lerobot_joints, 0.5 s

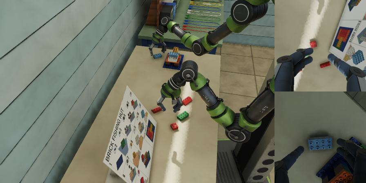R joints 56 31 70 39 -92 105, 468 -663 785, 0 0 -100, -91 -41 0, 78, tips 0 -48 145, 12 47 146, -12 47 147. L joints -29 8 129 -19 -102 -160, 455 50 919, -1 0 -100, 100 1 -1, 35, tips 0 27 145, 12 -25 147, -12 -25 147. Torso joints 540. Base. Camera 575 803 1724, 3 -74 -67, -100 -1 -4
{"right_j1.pos": 55.6, "right_j2.pos": 31.3, "right_j3.pos": 69.8, "right_j4.pos": 39.3, "right_j5.pos": -92.1, "right_j6.pos": 105.0, "right_grip.pos": 62, "right_thumb_x.pos": 0.0, "right_thumb_y.pos": -48.0, "right_thumb_z.pos": 145.3, "right_index_x.pos": 11.5, "right_index_y.pos": 46.9, "right_index_z.pos": 146.5, "right_middle_x.pos": -11.5, "right_middle_y.pos": 47.1, "right_middle_z.pos": 146.6, "left_j1.pos": -29.3, "left_j2.pos": 8.2, "left_j3.pos": 129.5, "left_j4.pos": -19.1, "left_j5.pos": -101.5, "left_j6.pos": -160.0, "left_grip.pos": 27, "left_thumb_x.pos": 0.0, "left_thumb_y.pos": 26.7, "left_thumb_z.pos": 145.4, "left_index_x.pos": 11.5, "left_index_y.pos": -24.9, "left_index_z.pos": 146.9, "left_middle_x.pos": -11.5, "left_middle_y.pos": -25.1, "left_middle_z.pos": 146.8, "t1.pos": 539.8, "forward.pos": 0.0, "left.pos": 0.0, "turn_left.pos": 0.0}

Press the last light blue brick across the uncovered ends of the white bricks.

{"right_j1.pos": 55.6, "right_j2.pos": 31.0, "right_j3.pos": 67.0, "right_j4.pos": 39.3, "right_j5.pos": -89.7, "right_j6.pos": 103.0, "right_grip.pos": 62, "right_thumb_x.pos": 0.0, "right_thumb_y.pos": -48.3, "right_thumb_z.pos": 145.3, "right_index_x.pos": 11.5, "right_index_y.pos": 46.5, "right_index_z.pos": 146.5, "right_middle_x.pos": -11.5, "right_middle_y.pos": 46.3, "right_middle_z.pos": 146.6, "left_j1.pos": -29.3, "left_j2.pos": 8.2, "left_j3.pos": 129.5, "left_j4.pos": -19.1, "left_j5.pos": -101.5, "left_j6.pos": -160.0, "left_grip.pos": 27, "left_thumb_x.pos": 0.0, "left_thumb_y.pos": 27.3, "left_thumb_z.pos": 145.3, "left_index_x.pos": 11.5, "left_index_y.pos": -25.7, "left_index_z.pos": 146.9, "left_middle_x.pos": -11.5, "left_middle_y.pos": -25.2, "left_middle_z.pos": 146.8, "t1.pos": 539.8, "forward.pos": 0.0, "left.pos": 0.0, "turn_left.pos": 0.0}
